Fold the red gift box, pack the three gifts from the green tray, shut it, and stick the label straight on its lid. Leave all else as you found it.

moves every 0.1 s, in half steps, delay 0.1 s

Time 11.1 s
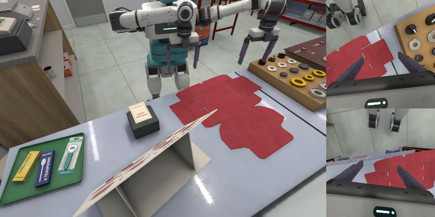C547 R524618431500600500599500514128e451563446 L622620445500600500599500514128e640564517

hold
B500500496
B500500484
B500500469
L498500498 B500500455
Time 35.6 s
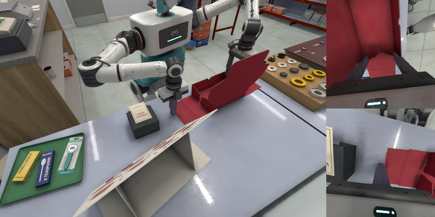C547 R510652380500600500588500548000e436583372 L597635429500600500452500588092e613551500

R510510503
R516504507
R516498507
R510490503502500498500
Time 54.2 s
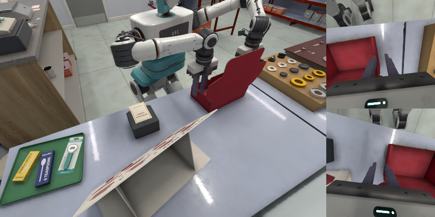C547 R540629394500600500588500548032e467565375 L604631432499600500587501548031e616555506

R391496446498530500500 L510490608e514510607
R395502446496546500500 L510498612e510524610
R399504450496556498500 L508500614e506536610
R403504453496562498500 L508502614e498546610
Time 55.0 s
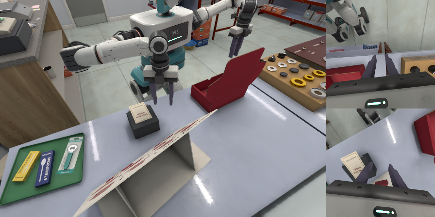C547 R493626372503600494596495473059e415574381 L608627480500600499588501548031e616572555

R407504451498564494500
R407502453498564494500
R405502453496562494500
R405504453496562494500
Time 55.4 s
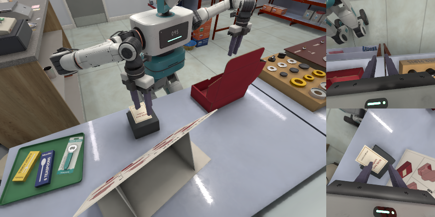C547 R475627362504599491576491435059e403581388 L608627481500600500588500548031e616572555

R405504453498564492500
R407504453498564492500
R407504453498562492500
R407502453497562490500e476532537
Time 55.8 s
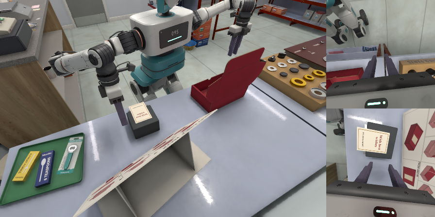C547 R454627352505599487535486408059e392589399 L608627481500600500588500548031e616572555

R405502453497562488500e480534533
R407504453497562488500
R407504453499562490500
R407504453499562488500 L500502500
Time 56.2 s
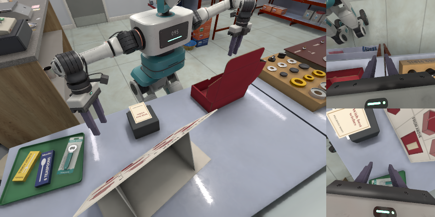C547 R431628340507598482481484403059e387595407 L608627481500600500588500548031e616572555

R407504453497562488500
R405502453497562488500e498508504
R407502453499562486500e502504498
R407502451499562486500e506500492
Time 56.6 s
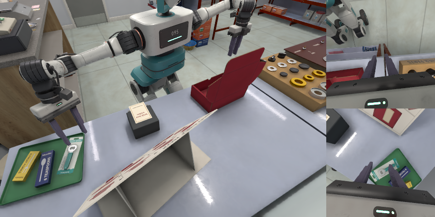C547 R410629330508597479437489423059e386597409 L608627481500600500588500548031e616572555

R407506451499562486500
R409516453497558486500
R417544455497544490500
R430566460498528494500
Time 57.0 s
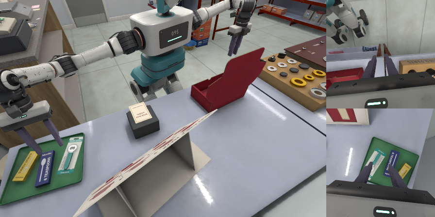C547 R389632320510596475409499459059e388595406 L608627481500600500588500548031e616572555

R459546474498512498500
R487514491
hold
R502500498
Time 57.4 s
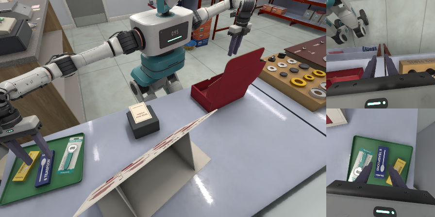C547 R382640316510596474406501467059e388594405 L608627481500600500588500548031e616572555

R500504498
R498524496
R496544496
R494548498
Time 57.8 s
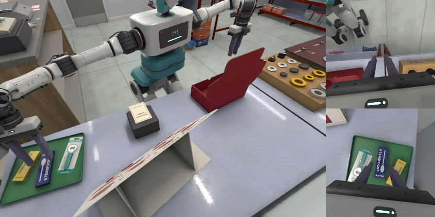C547 R381644315509596474406500467059e388594405 L608627481500600500588500548031e616572555

R496536498500502500496
R498520498
R500508500
hold
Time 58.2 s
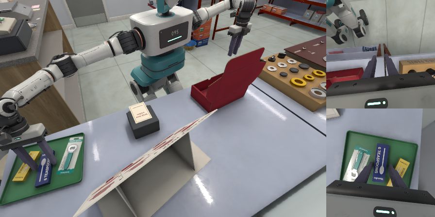C547 R380650315509596474405500468059e388595406 L608627481500600500588500548031e616572555

hold
hold
hold
R500500500500500500496
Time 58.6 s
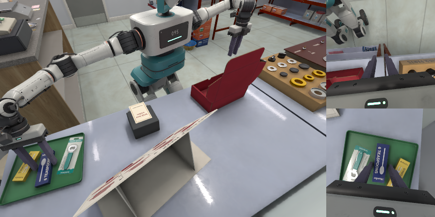C547 R381651315509596474405500468055e388595406 L608627481500600500588500548031e616572555

hold
R500500500500500500496
hold
R500500500500500500496
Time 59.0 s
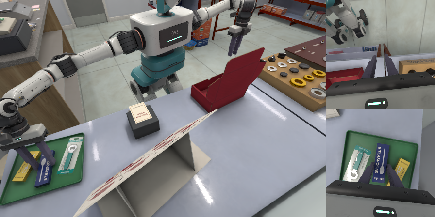C547 R381651315509596474405500468047e388595406 L608627481500600500588500548031e616572555

hold
R500500500500500500496
R500482500
R500452500
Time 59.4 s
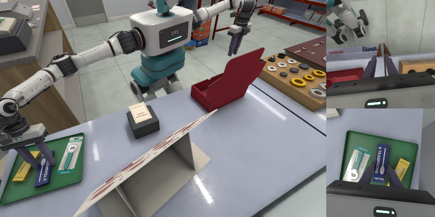C547 R381651315509596474405500468044e388595406 L608627481500600500588500548031e616572555

R510420503e507496488
R525398511500498500506
R554410527
R585442545
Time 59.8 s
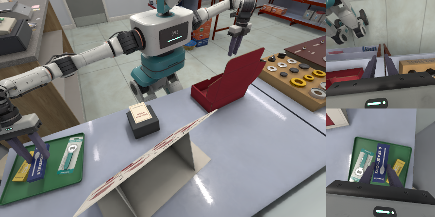C547 R383635316509596474406500467044e389594404 L608627481500600500588500548031e616572555

R603472554
R611490558502496498500e489526525
R614498560502494498500e493522518
R616500560e497514510
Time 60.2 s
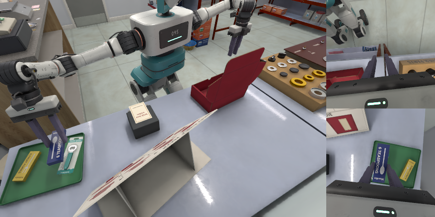C547 R404626327508596473406499466044e386598410 L608627481500600500588500548031e616572555

R616500562502496498500e500506502
R616500560502494498500e502500496
R616500560e505492488
R616500562502496498500e509486479
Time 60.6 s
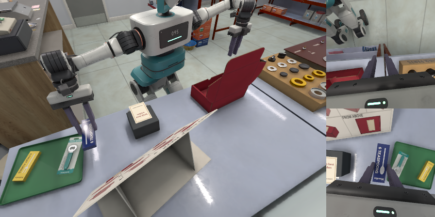C547 R428626340509596473407499463044e385599411 L608627481500600500588500548031e616572555

R618498560502496498500
R616498560502496498500
R616498562502494498500
R616500562
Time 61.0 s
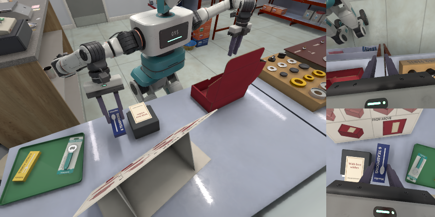C547 R456626354510596474408499461044e390592402 L608627481500600500588500548031e616572555

R616500562502496498500
R616500560502496498500e561438439
R616500560502496498500e575430438
R616498562502496498500
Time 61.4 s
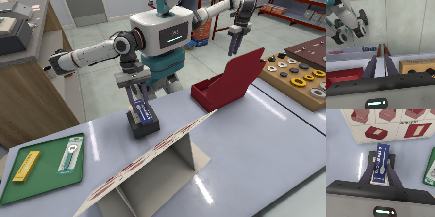C547 R478625366511596474409499458044e399582391 L608627481500600500588500548031e616572555

R614498562502494498500
R614500562
R616500562502496498500e624438465
R616502562e631442477
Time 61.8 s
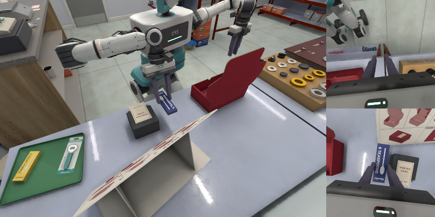C547 R506625380512596475411499455044e429564378 L608627481500600500588500548031e616572555

R614502560500496498500e629456487
R614504560500494498500e632466499
R614506560e633474511
R616506562502498498500e631482521
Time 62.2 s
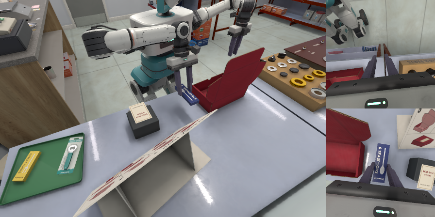C547 R528625391512596475412499453044e451557376 L608627481500600500588500548031e616572555

R616506560e626488531
R614506560
R614506560
R614504560
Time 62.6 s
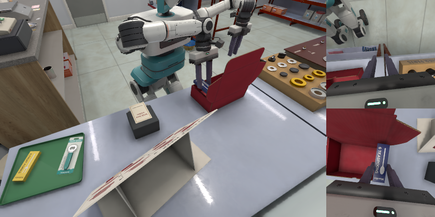C547 R553626404512596476412499452044e480554383 L608627481500600500588500548031e616572555

R616506560
R615506558
R585506543
R537502520
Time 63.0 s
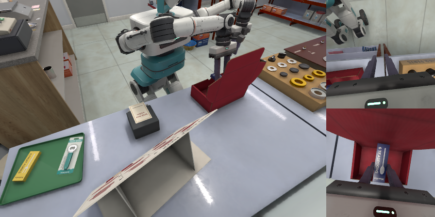C547 R580628419512596476412499452044e507557400 L608627481500600500588500548031e616572555

hold
hold
R502506500
R500534500
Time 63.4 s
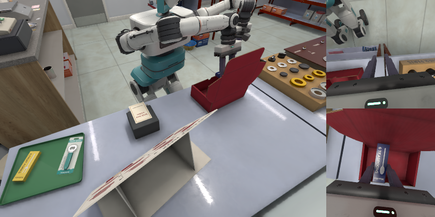C547 R582628420514596476412500452044e507558401 L608627481500600500588500548031e616572555

R500562502
R500576502500498500500
R500574504
R498562502
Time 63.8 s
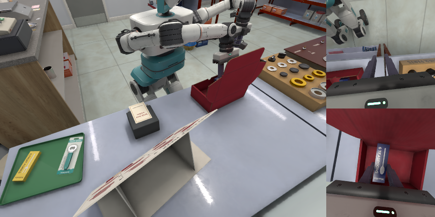C547 R582639420513596476413500451044e509563399 L608627481500600500588500548031e616572555

R498546502
R500528502
R500514500500500500515
hold
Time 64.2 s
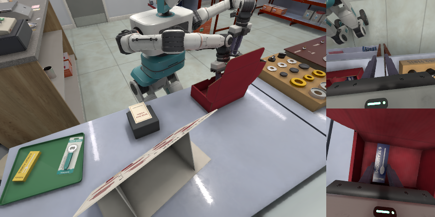C547 R582650421514596476413500451044e510568399 L608627481500600500588500548031e616572555

R500500500
hold
R500500500
hold
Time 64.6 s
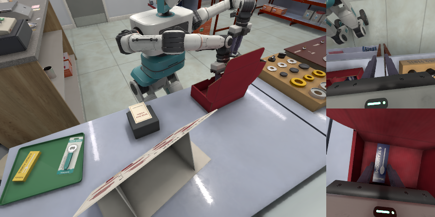C547 R582651420514596476413500451059e510568399 L608627481500600500588500548031e616572555

hold
hold
R500446500
R496392498
R477380489
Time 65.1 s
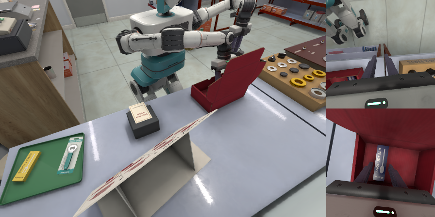C547 R582643420514596476413500451059e510566399 L608627481500600500588500548031e616572555

R451400479500500502496
R420440462500502502500e426456458
R395480452500504500500
R385500446500506500500
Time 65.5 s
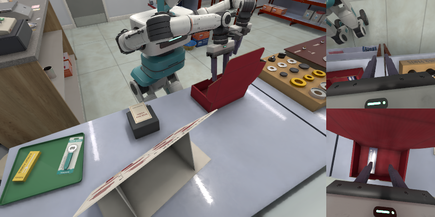C547 R569625414514596476412500452059e498554394 L608627481500600500588500548031e616572555

R383504444500506502500
R383504444500506504500
R381506447500508504500
R381506447502510502500
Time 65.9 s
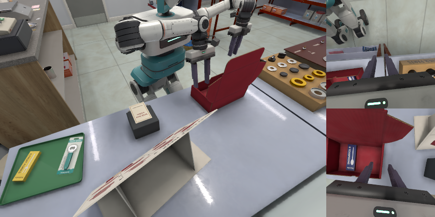C547 R540625401513596475410501456055e467554379 L608627481500600500588500548031e616572555

R383506446502510502500e371518481
R383504444500508504500e369522493
R381504445500508504500e368534503
R381506447500510502500e367548513
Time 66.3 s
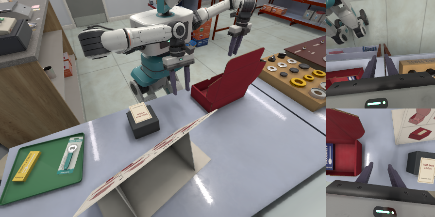C547 R514626389511596475408501462055e437560377 L608627481500600500588500548031e616572555

R381506447500510502500e367556527
R383504444500508502500e374564541
R383504444500508502500e381572553
R381506445500508504500
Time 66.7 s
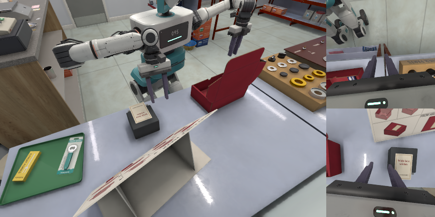C547 R492626378510596475406501467055e415570382 L608627481500600500588500548031e616572555

R381506445500510504500
R383504444498510502500
R381504445498508502500
R381504445500508502500
